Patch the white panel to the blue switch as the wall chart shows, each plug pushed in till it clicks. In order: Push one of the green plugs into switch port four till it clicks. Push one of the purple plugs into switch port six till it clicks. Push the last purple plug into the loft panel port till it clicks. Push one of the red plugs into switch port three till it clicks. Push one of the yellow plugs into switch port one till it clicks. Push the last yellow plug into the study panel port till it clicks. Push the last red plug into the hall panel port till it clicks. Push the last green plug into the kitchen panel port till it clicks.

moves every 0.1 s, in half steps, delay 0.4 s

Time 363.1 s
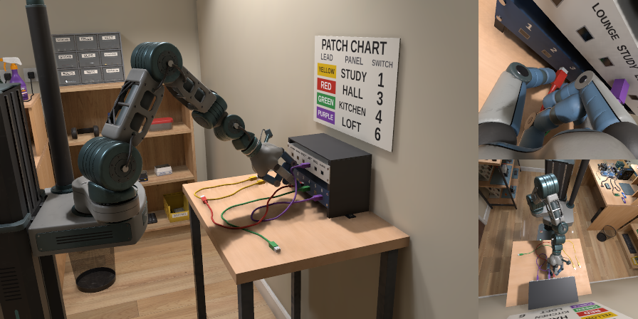C518 R537619555569571516528495404015t500482658i486500630m500515660r523500597e451524512

Rm500503499
Rm500503499
Rm500503499
hold
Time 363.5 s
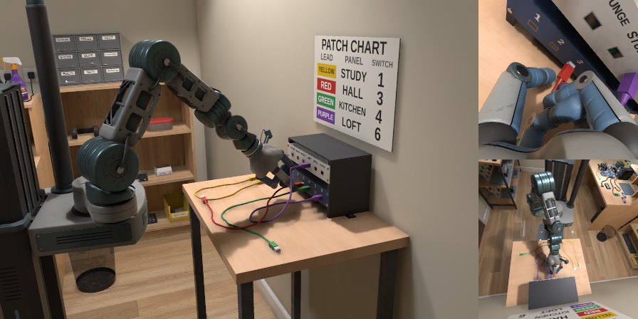C518 R535620554564574521532499405013t500482658i486500630m500514660r523500597e451523510

hold
hold
Rt500511499m500490498
hold
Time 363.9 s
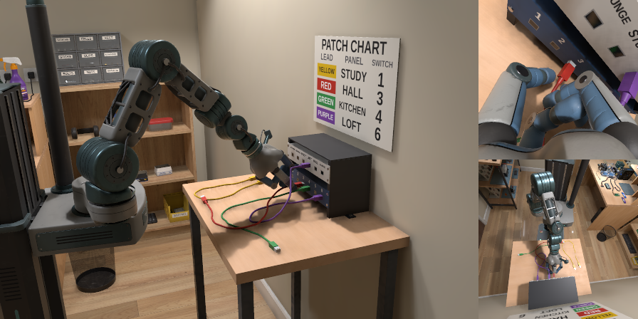C518 R535620554563574521532499405016t500482658i486500630m500516658r523500597e451523510

hold
Rt500504499m500494499
Rt500507497m500491497
Rt500509495m500487495
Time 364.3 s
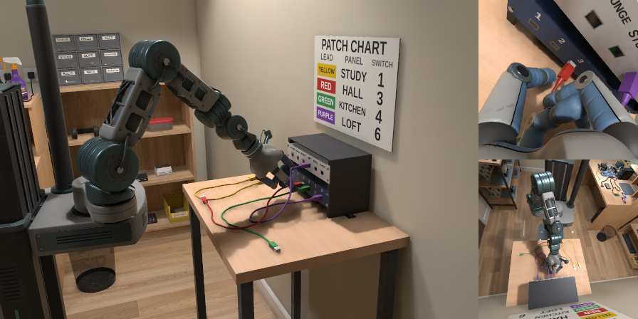C518 R535620554563574521532499405013t500484658i486500630m500516658r523500597e451523510

Rt500512493m500485493
Rt500514491m500482490
Rt500517489m500481488
hold
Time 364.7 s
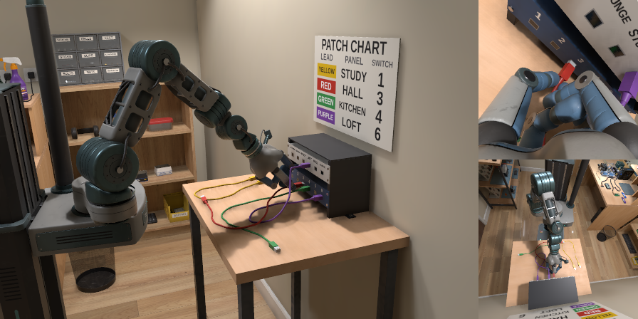C518 R534620553563574521532499405003t500489658i486500630m500511658r523500597e451523509

hold
R506500503
R510500504
R514500505
R517498508
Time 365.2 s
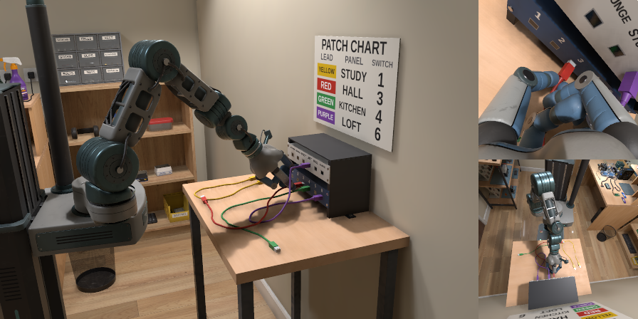C518 R535620553563574521532499405002t500489658i486500630m500510657r523500597e451523510

R522498509t500505498m500497498
R524498509t500507498m500495498
R526500508501500499500t500510496m500492496
R526498508t500513495m500488495
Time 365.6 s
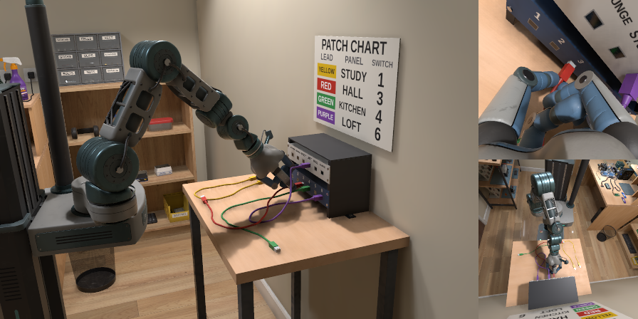C518 R535621554563575521532499405002t500489658i485500630m500510657r523500597e451523510

R530500509t500514494m500485494
R533500509t500516492
R533500509
hold
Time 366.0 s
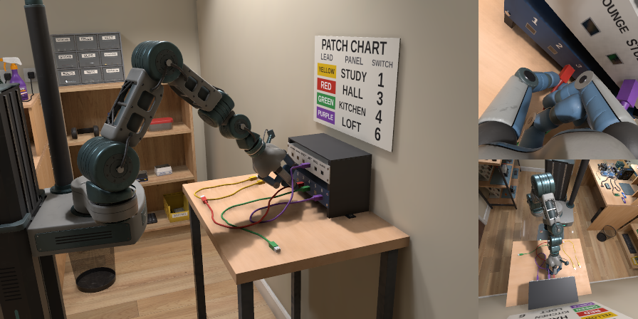C518 R536621554562575521532499405002t500490658i485500630m500511657r523500597e453524510

R526500508
R520500505
R516502504
R510502504
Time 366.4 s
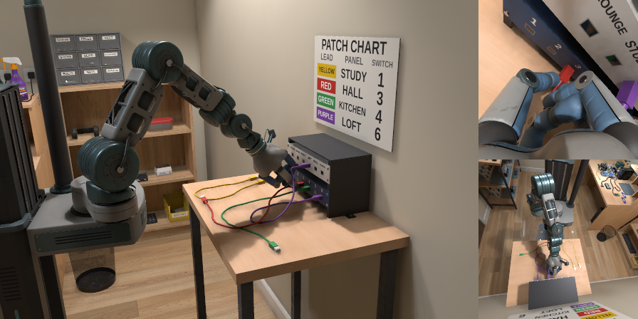C518 R537620554562576521532499405002t500490658i485500630m500511658r523500597e453524511

R504502501
R501502499
hold
R503502500t500504496m500493496
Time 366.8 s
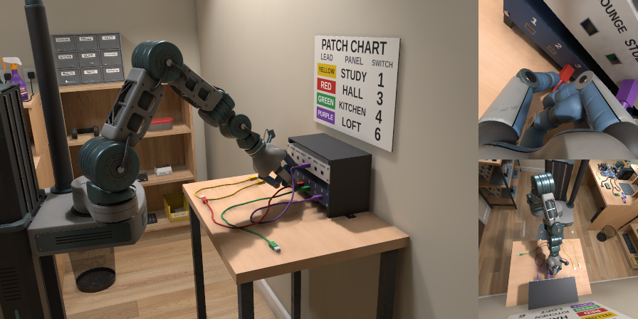C518 R536620554563575521532499405002t500490659i485500630m500511658r523500597e453523510

Rt500506493m500491493
Rt500508491m500489493
Rt500511491m500487491
Rt500515492m500485491
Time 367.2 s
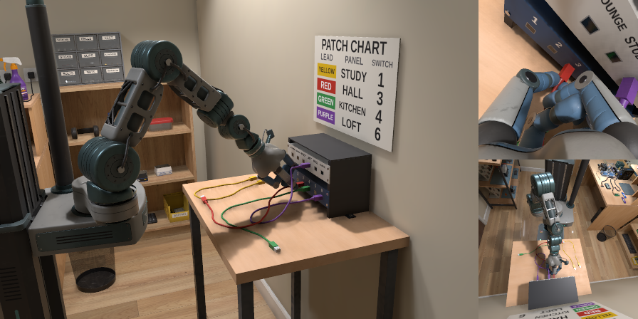C518 R536620554563575521532499405002t500490659i485500630m500511658r523500597e452523510

Rt500510492m500501497
Rt500507493m500510500
Rt500504493
Rt500498498m500510499
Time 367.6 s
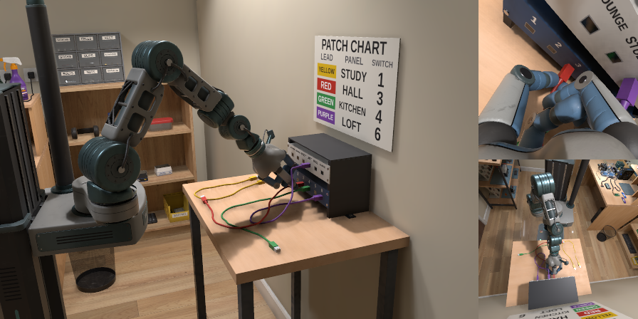C518 R536621554563575521532499405003t500488656i485500629m500510656r523500597e452523510

Rt500493503m500505500
Rt500493506m500500501
hold
Rt500497503m500497501
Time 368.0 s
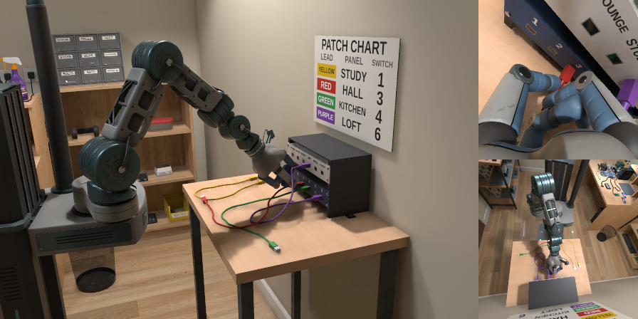C518 R536621554563574521532499405007t500492650i485500629m500518656r523500597e452523510

Rt500498502m500498501
hold
hold
hold
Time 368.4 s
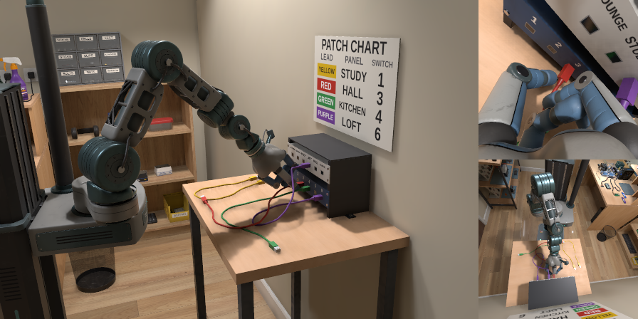C518 R536620554563574521532499405017t500484656i485500629m500519656r523500597e452523510

R489484498
R476466497
R463446504501496499500
R454438517501492499500
R449432537501490496500
R444436551503488494500
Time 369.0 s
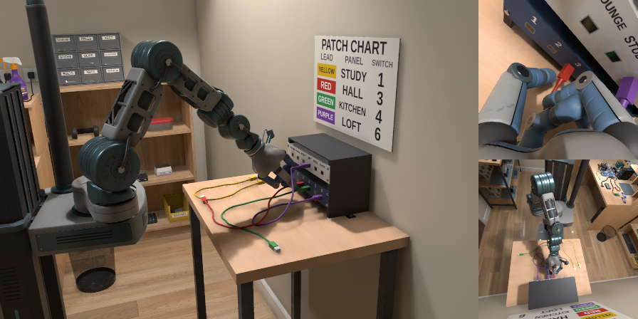C518 R536620554563575521532499405017t500482658i485500629m500518657r523500597e451523509

R440448564504484493500
R437468567504484493500
R437498567504484493500
R439528566504484493500
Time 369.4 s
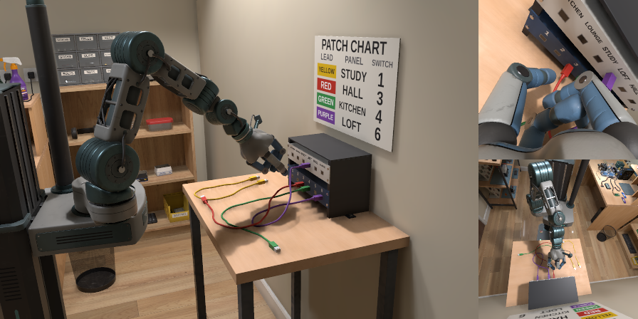C518 R527607557564573525537500407017t500482658i485500629m500518657r523500597e441517504

R444550560504484493500
R451560555503486494500
R465568541501490496500e522516564
R478570529503494497500
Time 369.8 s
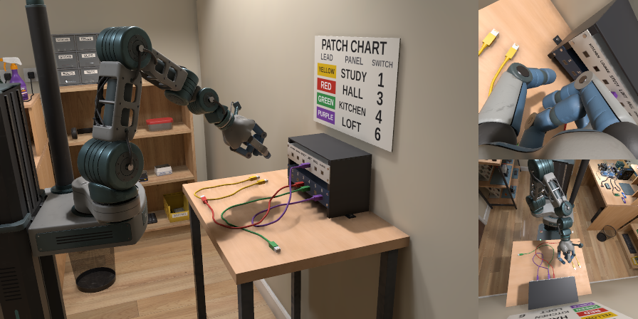C518 R514600571564569534547500412017t500482658i485500629m500518657r523500597e435515504

R493558516
R499542504
R501522501
hold
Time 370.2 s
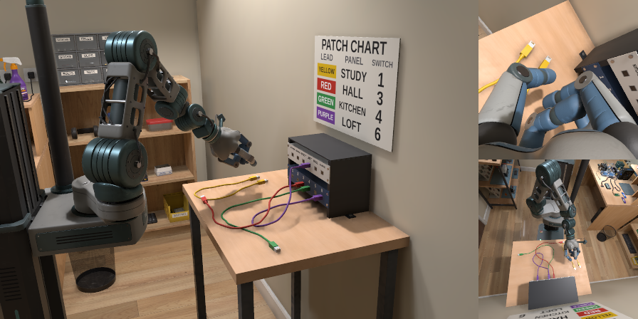C518 R504612583564565541555499416017t500482658i485500629m500518657r523500597e438518515

hold
hold
hold
R513512509
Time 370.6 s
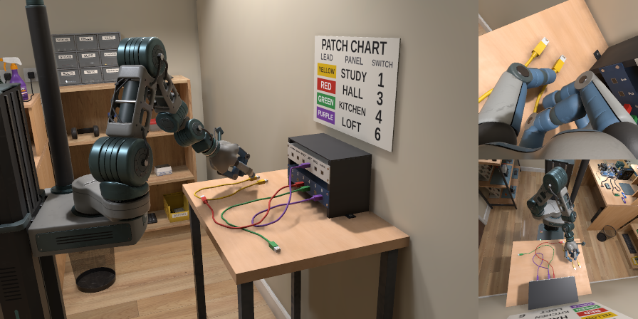C518 R503621585563564543556500417017t500482658i485500629m500518657r523500597e441521523

R526524519
R536532526500498500500
R535530524500498500500
R525526515
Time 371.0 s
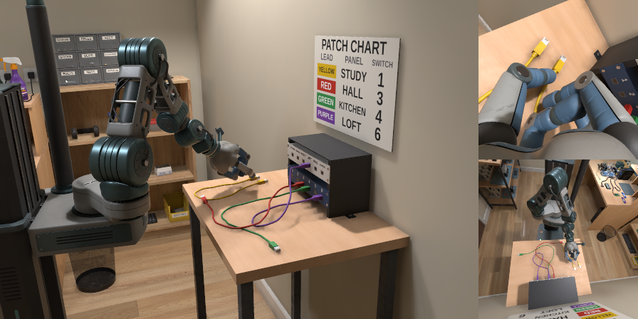C518 R503621585563564543556500417017t500482658i485500629m500518657r523500597e441522523

R512522508
R503514503
hold
hold
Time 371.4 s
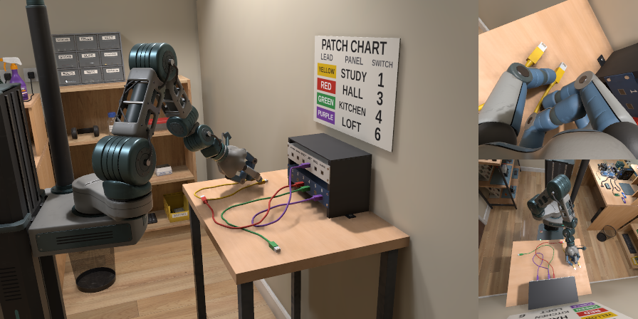C518 R510627590563565543556500417017t500482658i485500629m500518657r523500597e447526530

Rt500504500m500495501
Rt500506500m500493501
Rm500494500
Rt500506499m500494499
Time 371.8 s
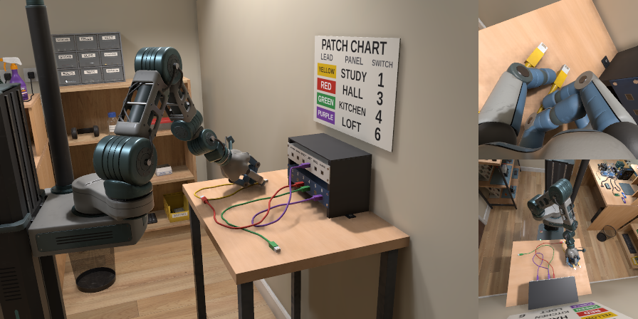C518 R511630591563564543556500417017t500482658i485500629m500518657r523500597e448528532

Rt500508498m500492497
Rt500510497m500489496
Rt500510496m500487494
Rt500511494m500484492
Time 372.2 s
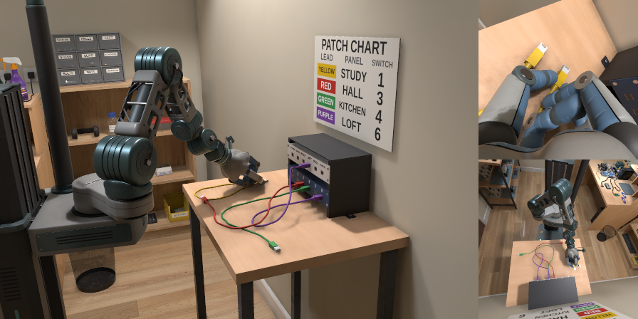C518 R511630591563564543556500417009t500487659i485500629m500515659r523500597e448528532

Rt500511492m500482490
Rt500510490m500481490
hold
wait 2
R500480500500504500500
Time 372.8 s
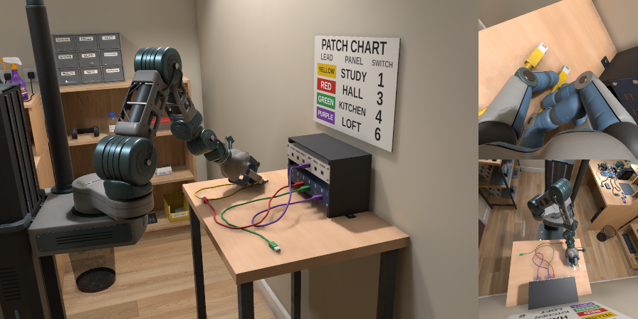C518 R511630591563564543557500417008t500488658i485500629m500515659r523500597e448528532

R503462494497510500500
R512458473493520496500
R524468448487528493500
R530470435486534492500
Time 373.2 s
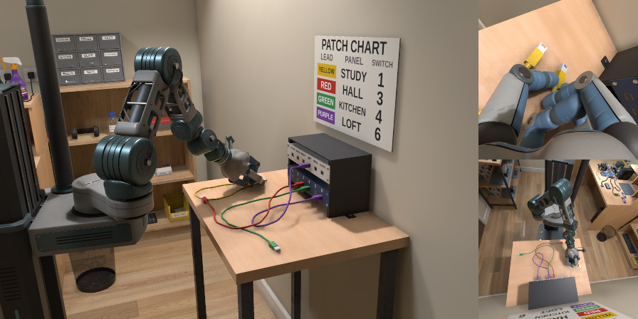C518 R511630590563565543556500417007t500488655i485500629m500514659r523500597e448527531

R532466434487536491500
R532468442488532489500
R534472452490526490500
R536490473491518497500
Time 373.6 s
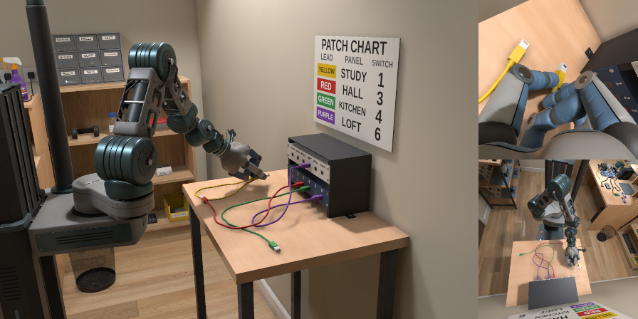C518 R514623585569565531545494411007t500488655i485500629m500515659r523500597e445525529

R537508493495510506500
R533518506496504510500
R527516509497502509500
R514510505
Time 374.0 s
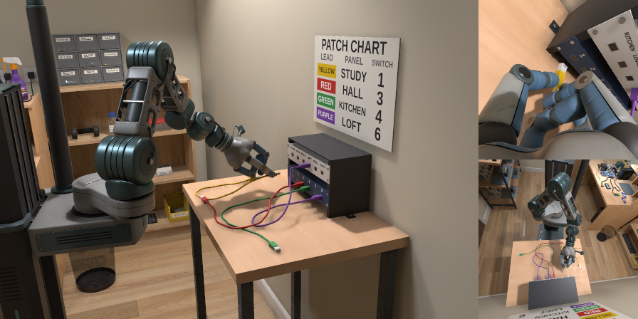C518 R521616572578562510524485404007t500488655i485500629m500515659r523500597e444524529

hold
R500500500500500500500
hold
hold
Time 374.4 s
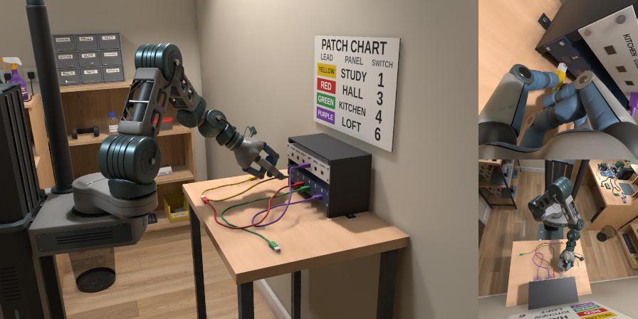C518 R527619572575566504520483404007t500488655i485500629m500515659r523500597e449526532

hold
hold
hold
R501500501497502497500
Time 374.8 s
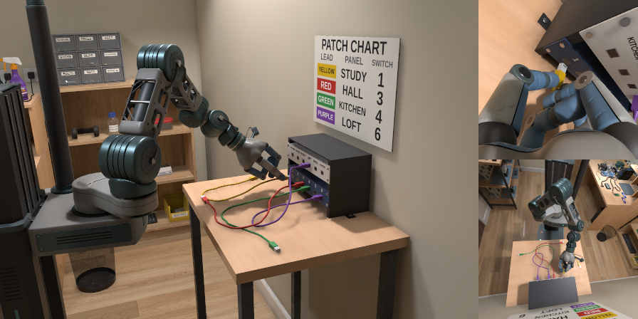C518 R528619572575567503520483404007t500488655i485500629m500515659r523500597e450526532

R500500503494504495500
R502502504493506493500
R502502504491506492500
R502500504491506492500
R500500503493506493500
R503500503496504496500
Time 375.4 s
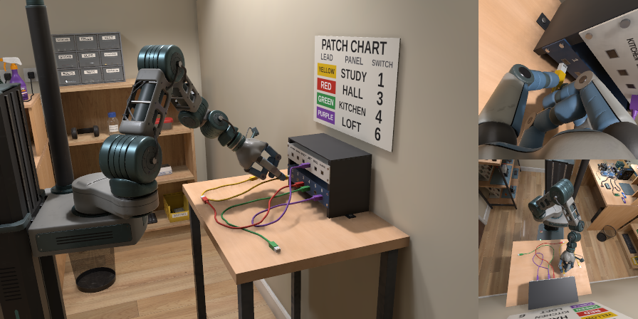C518 R528619572576565501519480404007t500488655i485500629m500515659r523500597e450527534

R506500503
hold
hold
hold
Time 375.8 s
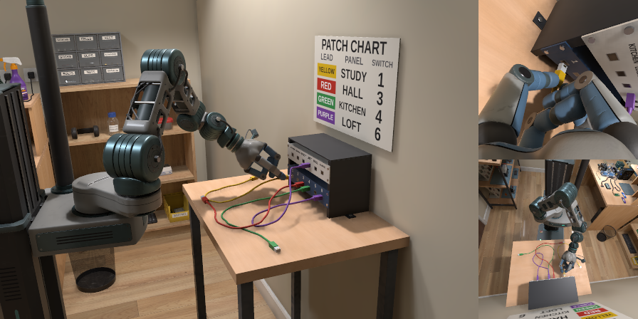C518 R529619572579561494513474404007t500488655i485500629m500515659r523500597e450530540

R497500497
R496500496
R499500499
R504500501
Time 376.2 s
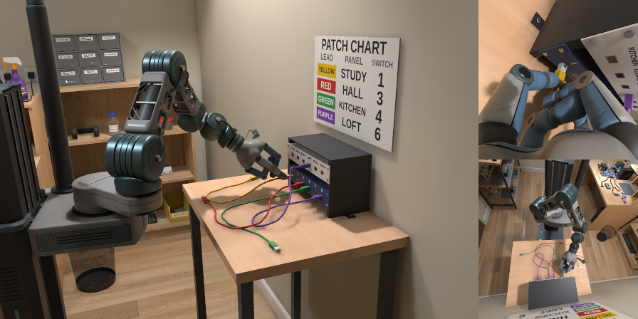C518 R529619573579561493512473404007t500488655i485500629m500515659r523500597e450530541

hold
hold
hold
R501500501
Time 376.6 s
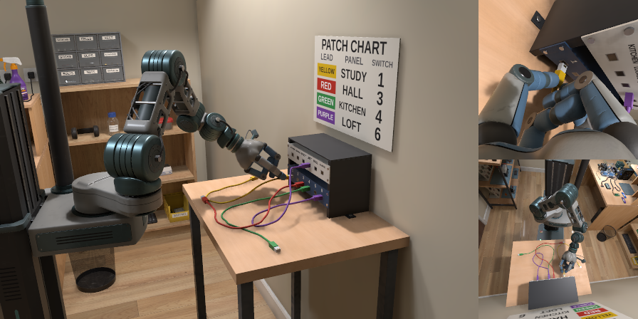C518 R529619572579561493512473404007t500488655i485500629m500515659r523500597e450530541

R504500501
R506500503
R506500503
R506500503
R509500503
